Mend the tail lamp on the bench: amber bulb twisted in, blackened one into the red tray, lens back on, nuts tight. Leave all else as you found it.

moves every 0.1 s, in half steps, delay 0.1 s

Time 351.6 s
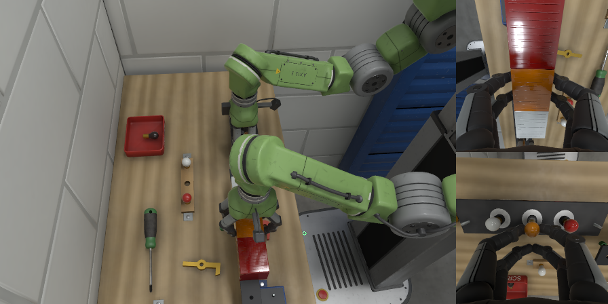C556 R506700394500600500512500401018t518484646i518517646m482506642r482494642e580654410 L508688327500600500400500493052t518534646i518466646m482466646r482534646e581649319

hold
R502502500
hold
hold
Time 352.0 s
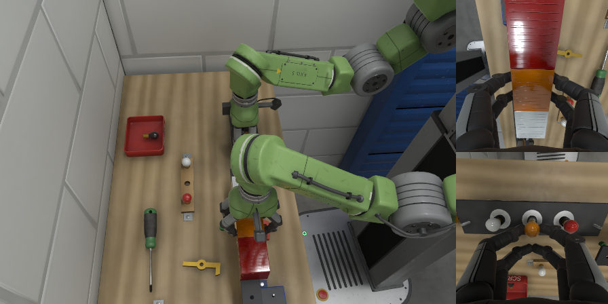C556 R507700394500600500512500401018t518484646i518517646m482506642r482494642e580654410 L508687327500600499400500493052t518534646i518466646m482466646r482534646e581649319

hold
hold
R502500500
R500504502
R500508502
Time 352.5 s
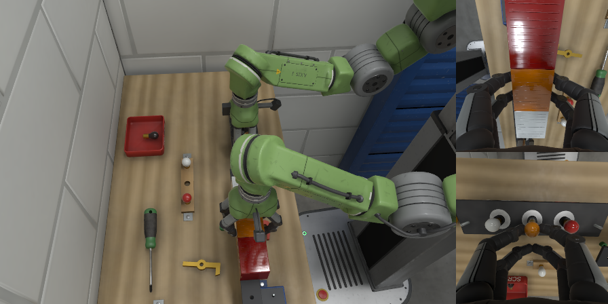C556 R507700394500600500512500401018t518484646i518517646m482506642r482494642e580654410 L508687327500600499400500493052t518534646i518466646m482466646r482534646e581649319

R500510500
R502510500
R502510500
R502510500
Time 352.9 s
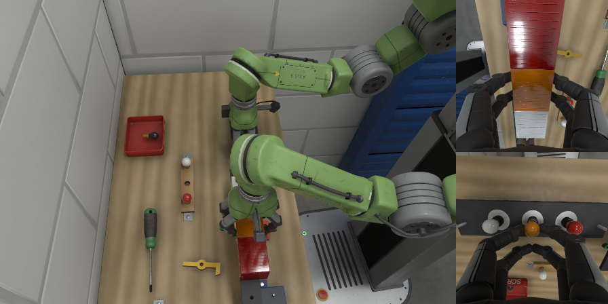C556 R506703394500600500512500401018t518484646i518517646m482506642r482494642e580655410 L508688327500600499400500493052t518534646i518466646m482466646r482534646e581649319

R502512500
R504510500
hold
hold
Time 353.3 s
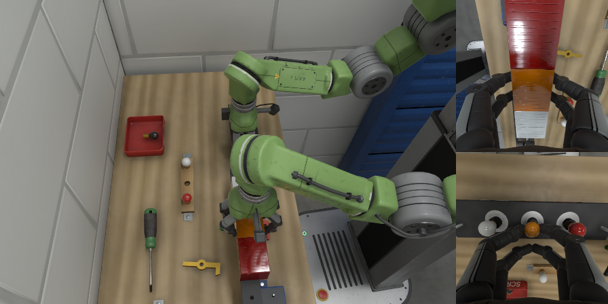C556 R506705394500600500512500401018t518484646i518518646m482506642r482494642e581656410 L508688326500600500400500493052t518534646i518466646m482466646r482534646e581649319

hold
R504498504500522500500
R503498508500548500500
R505500512500570500500
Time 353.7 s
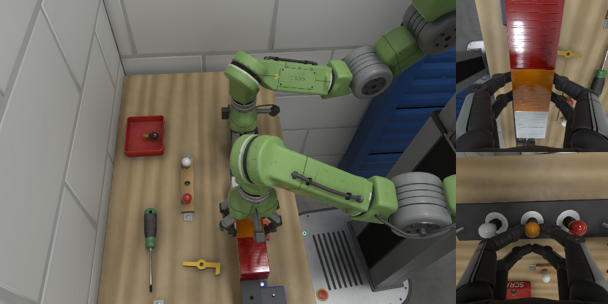C556 R506705394500600500502500400018t518484646i518518646m482506642r482494642e581657410 L508688326500600500400500493052t518534646i518466646m482466646r482534646e581649319

R507500513500582500500
R509498513500588500500
R511498511500590500500
R511500509500590500500
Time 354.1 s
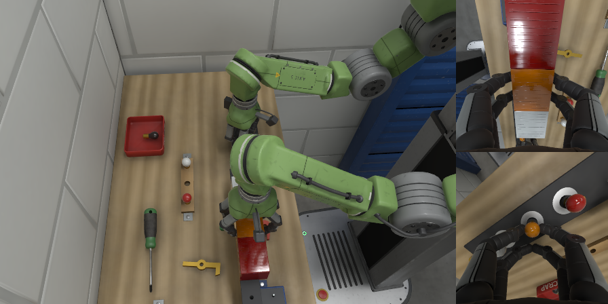C556 R507705397500600500446500416018t518484646i518518646m482506642r482494642e581659411 L508688327500600499400500493052t518534646i518466646m482466646r482534646e581649319

R514498507500590500500
R514498505500588500500
R514498503500588500500
R516498501500590500500
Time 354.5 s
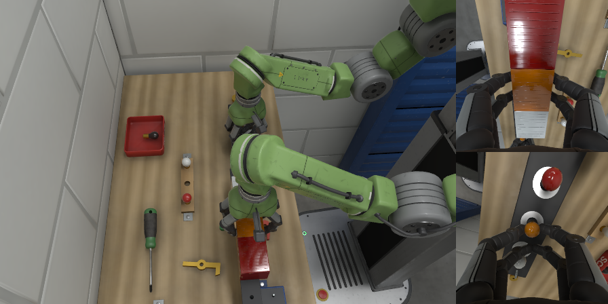C556 R509705399500600500406500465018t518484646i518518646m482506642r482494642e583661411 L508687327500600499400500493052t518534646i518466646m482466646r482534646e581649319

R514498499500588500500
R512498497500576500500
R510498497500562500500
R506494498500536500500
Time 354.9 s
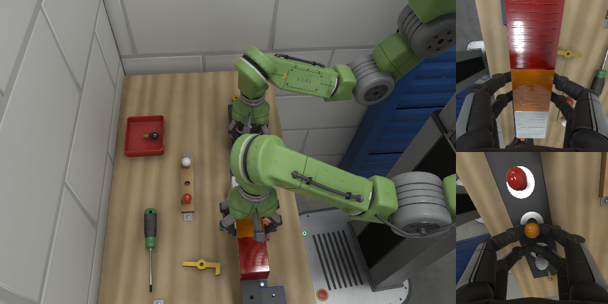C556 R512705398500600500402500522017t517484646i518517646m482506642r482494642e585664411 L508687327500600499400500493052t518534646i518466646m482466646r482534646e581649319

R504490498
hold
hold
hold
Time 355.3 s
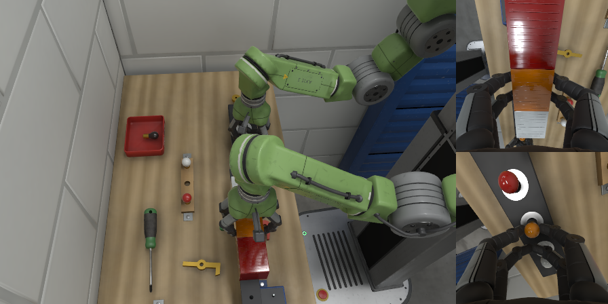C556 R512705398500600500405500532017t517484646i518517646m482506642r482494642e585664411 L508688327500600499400500493052t518534646i518466646m482466646r482534646e581649319

R502494500t501512495i499481492m500492496r500508496
R502496500t500504499i500493498m500497499r500503499
Rt500499500i500501500m500501500r500499500
Rt500499500m500501500r500499500 L504498502
R502484500500502500500t500499500i500502500m500502500r500498500 L503498516
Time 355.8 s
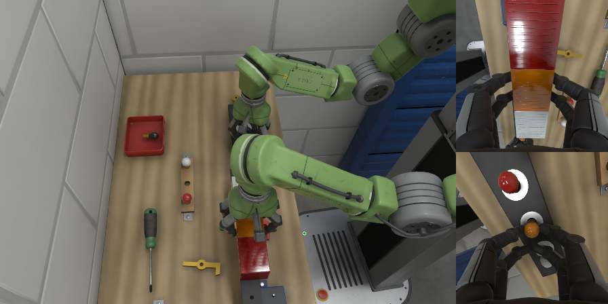C556 R512705398500600500405500532021t517482647i518519647m482507642r482493642e585664411 L508687327500600499400500493052t518534646i518466646m482466646r482534646e581649319

R502468502t500498500i500502500m500502500r500498500 L503498536
R495450516500494500500t501495499i500505499m500508501r500492501 L505498569
R485444535500484500500t501494500m500513503r500487503 L505498597
R471462564500474500500t501496500i500504500m500513504r500487504 L506496613
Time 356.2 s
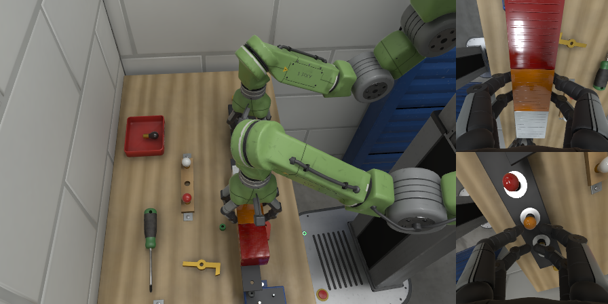C556 R511697400500600501404499529028t517478647i518522647m482511643r482489643e584661411 L509688337500600499400500493052t518534646i518466646m482466646r482534646e581650321

R463486590500466498500t501498500m500510503r500490503 L508496617
R466498604500462500500m500506502r500494502 L508498617
R478498611500458500500 L506498619
R492498610500458500500m500502500r500498500 L506496617
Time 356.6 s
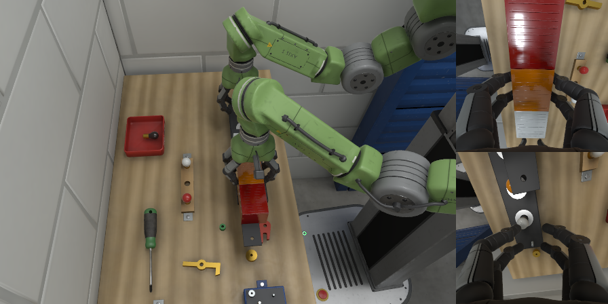C556 R504694419500600500400500505034t518475647i518525647m482523646r482477646e578657414 L510688361500600499400500493052t518534646i518466646m482466646r482534646e577649330

R500500610502460500500 L508496617
R502508608502464502500m500501500r500499500 L508496615
R501520602502468502500 L508502609
R500548578502480500500 L506520579
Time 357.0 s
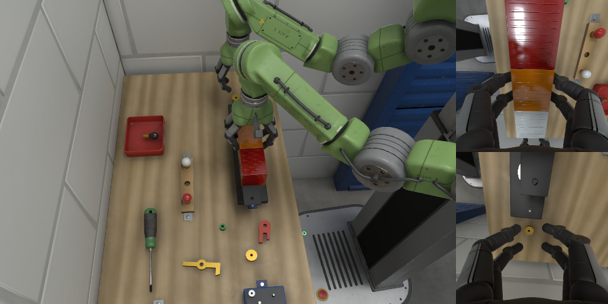C556 R504695442500600499402500478034t518475647i518525647m482524646r482476646e575654419 L511688385500600499400500493052t518534646i518466646m482466646r482534646e572648342

R500572550502490500500 L505540546
R501566520 L501548518
R502546502 L500540502502500500500
R502522494 L502522494
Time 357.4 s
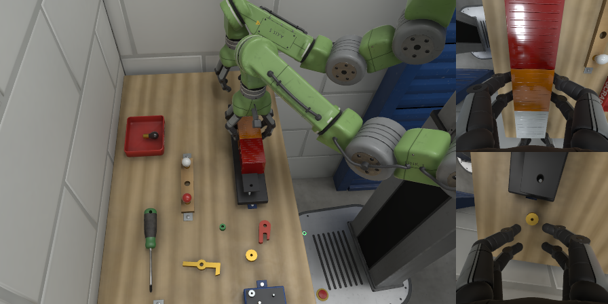C556 R503708452500600499404500471034t518475647i518525647m482525647r482475647e573658422 L511696395500600499400500493052t518534646i518466646m482466646r482534646e570648348

hold
hold
hold
L502498500
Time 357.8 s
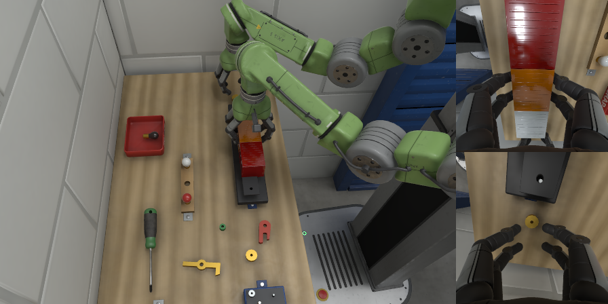C556 R503710451500600500404500471034t518475647i518525647m482525647r482475647e574659422 L511698395500600499400500493052t518534646i518466646m482466646r482534646e571649347

L500502498
L500504498
L500506498
L502508498
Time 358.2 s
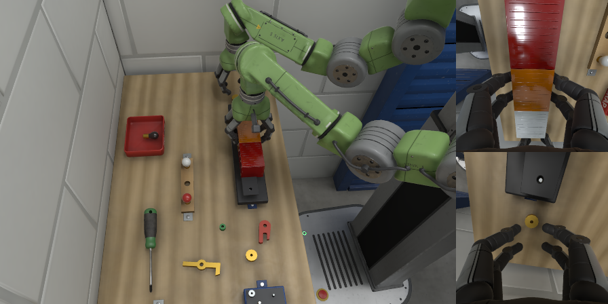C556 R503710451500600500404500471034t518475647i518525647m482525647r482475647e574659422 L511699395500600499400500493052t518534646i518466646m482466646r482534646e570650347

L504510498
L504510498
L502510498
L502510498
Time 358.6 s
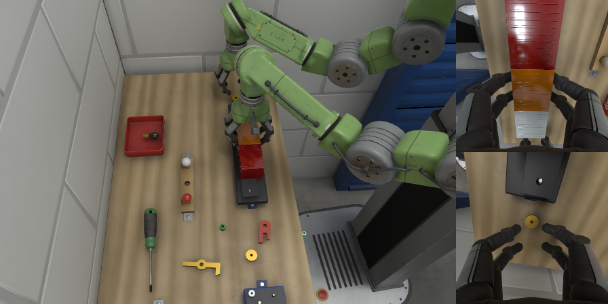C556 R503710451500600500404500471034t518475647i518525647m482525647r482475647e574659422 L511701395500600499400500493052t518534646i518466646m482466646r482534646e571650347

L502508498
L502508498
L504508498
L504506498
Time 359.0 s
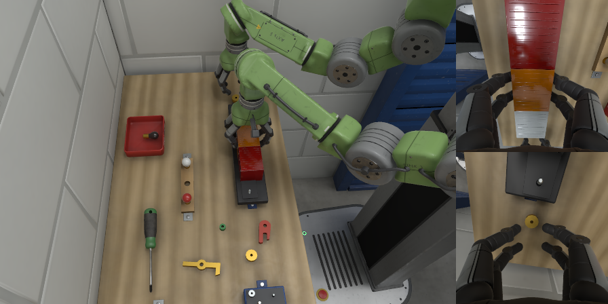C556 R503710451500600500404500471034t518475647i518525647m482525647r482475647e574659422 L511703395500600499400500493052t518534646i518466646m482466646r482534646e571651347

hold
L502498498
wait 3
L502498496
hold
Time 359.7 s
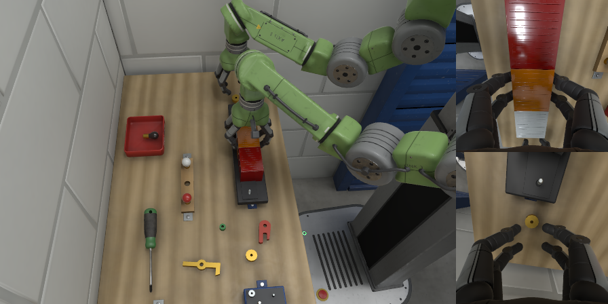C556 R503710451500600500404500471034t518475647i518525647m482525647r482475647e574659422 L511704395500600499400500493052t518534646i518466646m482466646r482534646e571651347

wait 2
Lt500489498i500516497m500517496r500484497
Lt500499500i500501500m500501500r500499500
Lt500501500i500499500m500499500r500501500
L504496498t500502500i500499500m500499500r500501500
L504484498t500502500i500499500m500499500r500502500
L502468494t500502500i500498500m500498500r500502500
L502450472t500508500i500491500m500492500r500508500
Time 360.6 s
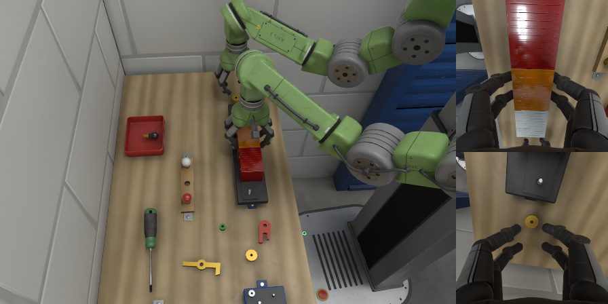C556 R503710451500600500404500471034t518475647i518525647m482525647r482475647e574659422 L511703394500600499400500493057t518537647i518464646m482464646r482537647e571651347

L504442444498500500500m500491500r500508500
L504460414m500493500
L505484396
L506498386500498500500
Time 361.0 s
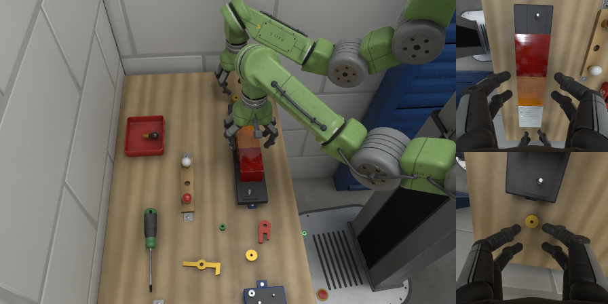C556 R503710451500600500404500471034t518475647i518525647m482525647r482475647e574659422 L511693385500600499400500493072t518544647i518456647m482456646r482544647e573651342

L504500384500496500500t500497500i500503500m500503500r500497500
L504500384498492500500t500491500i500509500m500509500r500491500
L504500384498488498500t500488500i500512500m500512500r500488500
Re498502500 L504500386500486498500t500488500i500512500m500512500r500488500e525496456
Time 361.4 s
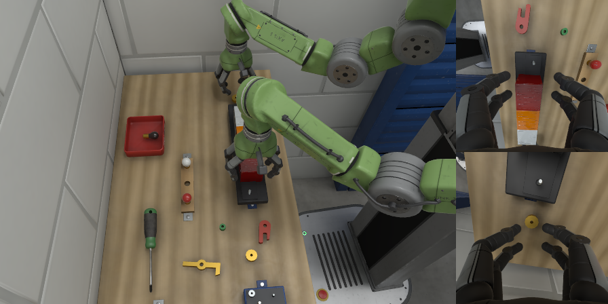C556 R503710451500600500404500471034t518475647i518525647m482525647r482475647e574659422 L512693361499600499401499490068t518542647i518458647m482458646r482542647e579654330

L506500384500484500500t500488500i500512500m500512500r500488500
L506500386498484500500t500497500i500504500m500504500r500496500
L506502386498484500500t500490498i500515497m500515497r500485497
Re498502500 L504512388500486500500t500497500i500503500m500503500r500497500e516496469
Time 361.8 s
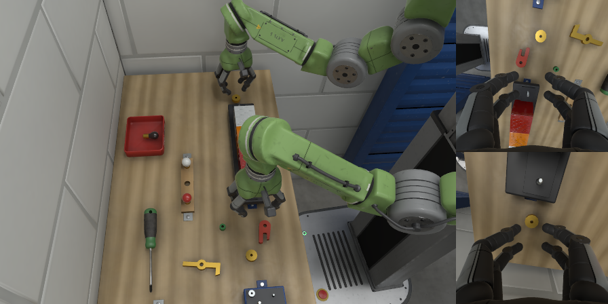C556 R503710451500600500404500471034t518475647i518525647m482525647r482475647e574660422 L512693338500600500402500479041t518528647i518471647m482471646r482529647e584654321

L505526396500490500500t500494499i500508499m500507499r500492499
L504554422498494500500t500487496i500517495m500516495r500483495
L503576452t500501501i500498501m500498501r500502501
L502570478
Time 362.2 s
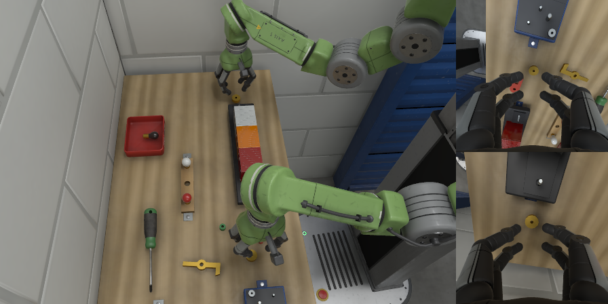C556 R503710451500600500404500471034t518475647i518525647m482525647r482475647e574660422 L513699318500600501404500472024t518520645i518481645m482480645r482519645e587655316

L502548494r500511503
L502522500
hold
hold
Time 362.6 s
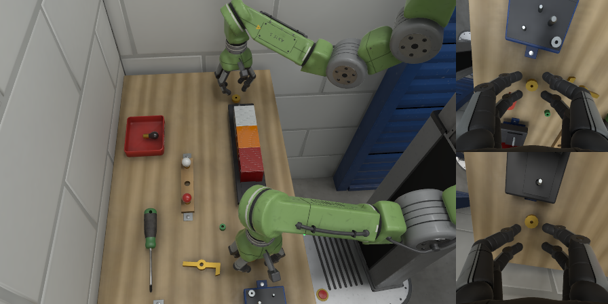C556 R503710451500600500404500471034t518475647i518525647m482525647r482475647e574660422 L513710315501600500404500472033t518524647i518476647m482476646r482524647e589659315

hold
R502508500e498514500 L502510500e498514500
R502520500 L502522500
R502530498 L502530500
